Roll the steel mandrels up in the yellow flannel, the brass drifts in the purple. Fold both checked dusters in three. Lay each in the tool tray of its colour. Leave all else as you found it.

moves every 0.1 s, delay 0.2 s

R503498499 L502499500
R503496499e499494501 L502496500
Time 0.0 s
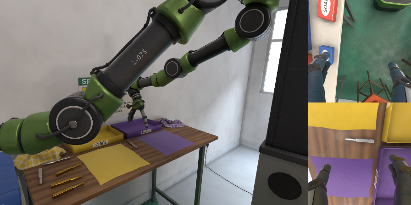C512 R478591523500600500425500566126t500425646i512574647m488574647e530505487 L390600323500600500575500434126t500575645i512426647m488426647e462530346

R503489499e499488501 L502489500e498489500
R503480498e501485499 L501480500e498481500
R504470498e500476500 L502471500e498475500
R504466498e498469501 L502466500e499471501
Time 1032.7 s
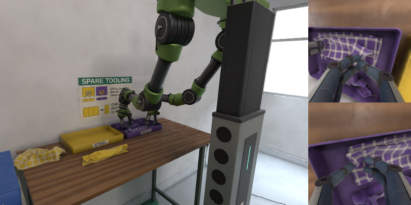C512 R497618590485598487424480438027t500476645i512523647m488519646e563549537 L459611560528593525429538441000t500502644i512494648m488501646e496548480

R501498502501501499500
R501498501501501499500
R501498502
R500498501501501499500
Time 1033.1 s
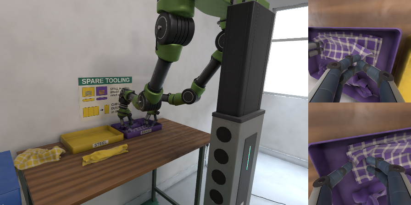C512 R497618590486598487423481439030t500476645i512523646m488523647e562548538 L459611560528593525429538441000t500502644i512494648m488501646e496548480

R500498501
R500498501
R500498500500501500500
hold
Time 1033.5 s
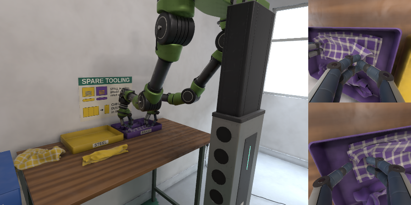C512 R496618591487598488423482439030t500476645i512523646m488523647e561548538 L459611560528593525429538441000t500502644i512494648m488501646e496548480

hold
hold
hold
R501496500500497501500 L500498498
R500493501500493502500 L499496498
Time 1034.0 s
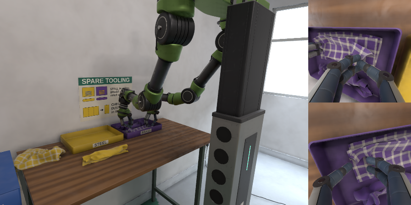C512 R496617591487598488422482440030t500476645i512523646m488523647e561547538 L459611560528593525429538441000t500502644i512494648m488501646e496548480

R499489502501488503500 L498494497
R498487503501484504500 L498492497
R498486503502482504500 L497492497
R498487503502481504500 L497492498
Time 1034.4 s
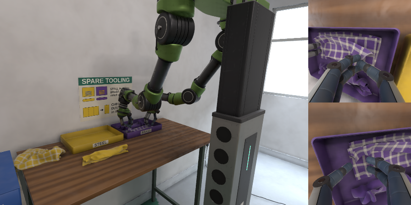C512 R496615592485598487429481432030t500476645i512523646m488523647e562548538 L458610560528593525429538441000t500502644i512494648m488501646e496548480

R498489502502480504500 L496494498
R498492502503480504500 L496495499
R497493501503480503500 L496497499
R497493501503480503500 L496498500
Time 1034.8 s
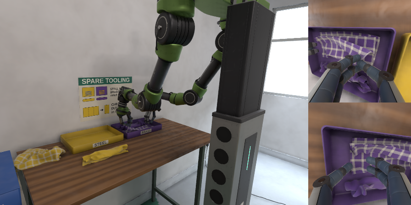C512 R495611593484598486446479418030t500476645i512523646m488523647e565550536 L457608559528593525429538441000t500502644i512494648m488501646e496548480

R497493501503480503500 L496499501
R498494500503480503500 L495499502
R497495500503480504500 L495499503
R497496499504480504500 L494499504
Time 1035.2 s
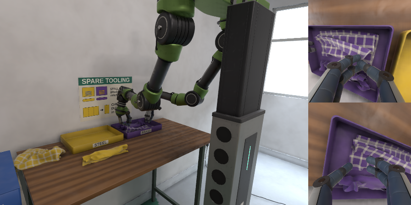C512 R494610593484598485466481408030t500476645i512523646m488523647e567551535 L455607560528593525429538441000t500502644i512494648m488501646e495547481

R497497499504482503500 L494500504
R498498499503484502500 L495501503
R498498499502487502500 L496500502
R499498499502490502500 L497500502
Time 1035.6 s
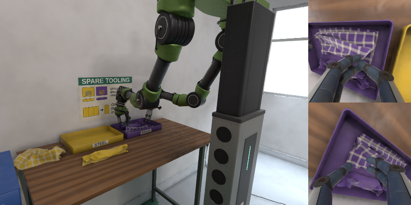C512 R493609593484598486487484402030t500476645i512523646m488523647e570553533 L453608561528593525429538441000t500502644i512494648m488501646e493545482

hold
hold
hold
R501500499
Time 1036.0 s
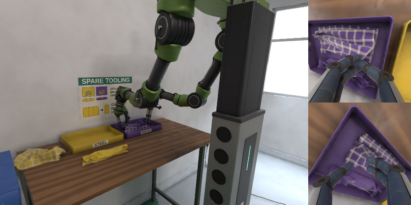C512 R492608593484598486496485401030t500476645i512523646m488523647e571553533 L452608562528593525429538441000t500502644i512494648m488501646e493545483

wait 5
R501499498501497499500t500504500i500496500m500496500
R502499496502494499500t500506498i500496499m500495499
R503500494504489499500t500503500i500498500m500497500
R504501492505486499500t500506498i500496499m500495498
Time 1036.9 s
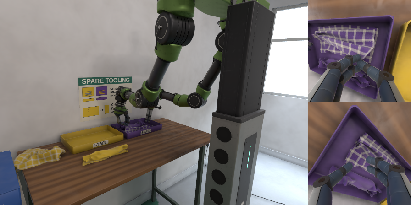C512 R492608593485598486498486401024t500479645i512520646m488520646e571553532 L452608562528593525429538441000t500502644i512494648m488501646e493545483

R504502491506484498500t500511496i500491497m500491497
R504502491506483498500t500501500i500499500m500499500
R504504491506482497500t500495503i500502502m500504502
R504504492506482498500t500493503
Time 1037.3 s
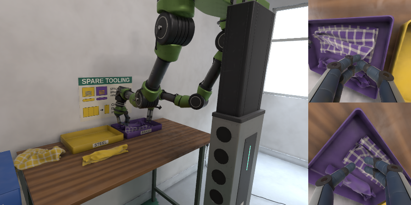C512 R493609591488599489511491401010t500487642i512515644m488514644e574555530 L452608562528593525429538441000t500502644i512494648m488501646e493545483

R504505492506482497500
R504506491505483497500i500501500
R503508492505483497500
R503511492505483497500
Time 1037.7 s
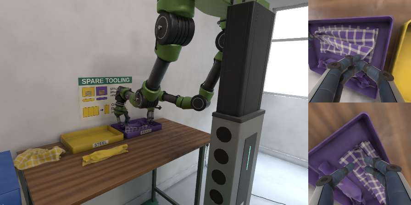C512 R495611589493600494531496405021t500480645i512519647m488519647e576556527 L452608562528593525429538441000t500502644i512494648m488501646e493545483

R503514493504484497500
R502514494504485497500
R501512496503489498500
R501509497502492499500
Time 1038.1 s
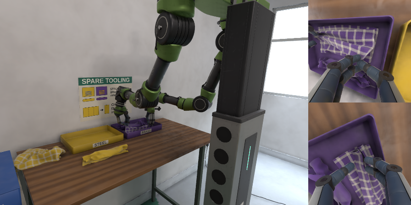C512 R495615586498600498549499413022t500480645i512519647m488519647e578557525 L452608562528593525429538441000t500502644i512494648m488501646e493545483

R501506498501495499500
hold
hold
R501499499
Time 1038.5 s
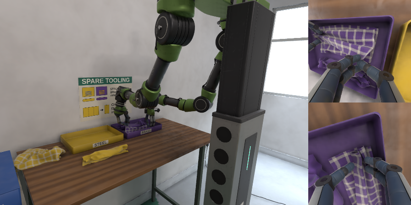C512 R495617586500600500555500417022t500480645i512519647m488519647e579557525 L452608562528593525429538441000t500502644i512494648m488501646e493545483

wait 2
R500499500500500501500t500505500i500495500m500495500
R499499501501500501500
R499499501502500502500t500505500i500495500m500494500
R498499502t500505500i500495500m500494500
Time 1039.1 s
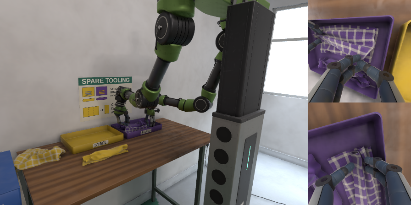C512 R495618586500600500556500417018t500482645i512517647m488517647e579557525 L452608562528593525429538441000t500502644i512494648m488501646e493545483

R498500502502500502500t500505500i500495500m500494500
R498499502t500505500i500495500m500494500
R499500502502500502500t500505500i500495500m500494500
R499499502t500505500i500495500m500494500
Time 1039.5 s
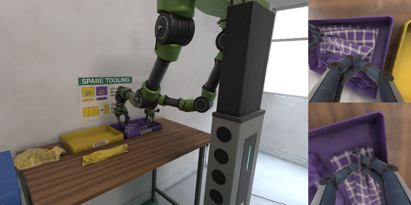C512 R495618587498600502556503417005t500488645i512511647m488510647e579557525 L452608562528593525429538441000t500502644i512494648m488501646e493545483

Rt500505500i500495500m500494500
Rt500505500i500494500m500494500
Rt500506500i500494500m500494499
Rt500507497i500495498m500493497
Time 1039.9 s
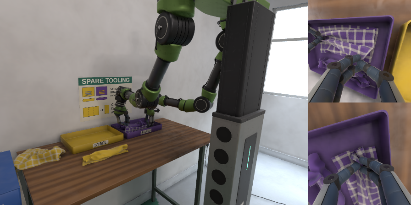C512 R494618587497600503556505417000t500492646i512507647m488506648e579557525 L452608562528593525429538441000t500502644i512494648m488501646e493545483

Rt500518491i500486493m500484492
Rt500526485i500479489m500477488
Rt500528482i500477487m500476486
Rm500476487
Ri500478488
Rt500527483
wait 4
R500498500501500501500
R500496500502500502500 L500500499
R499493501502499504500 L500501500
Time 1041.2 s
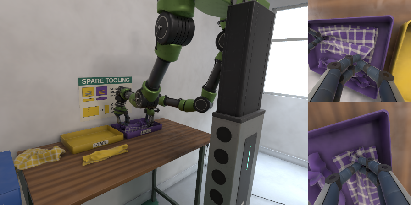C512 R494617588496600503556505417000t500494646i512505647m488504648e579557525 L452608562528593525429538441000t500502644i512494648m488501646e493545483

R499490502502498505500 L500501500
R499488503503498506500 L500501501
R499488504503498506500 L500502500
R499489504503498506500 L500502500
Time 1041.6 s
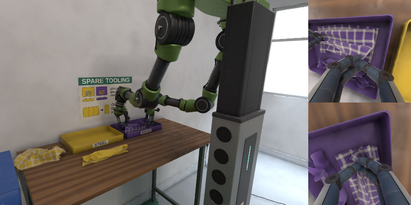C512 R493615588492599506557509418000t500494646i512505647m488504648e581558524 L452608562528593525429538441000t500502644i512494648m488501646e492544484

R499491503502498505500 L500501500
R499493502502499504500 L500500500
R500494501501499503500 L500500500
hold
